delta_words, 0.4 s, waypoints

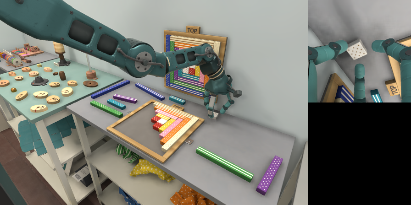R 229 435 643, 0 100 0, -100 1 5, 45, tips 0 -31 152, 27 15 152, -27 15 153. Base. Camera 472, -2 52 86, 100 3 0

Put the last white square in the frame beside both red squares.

R down 9 away 3 tipaway 1 cw 1 tipright 3 close 1t500501500i499499500m501500500 B500500500
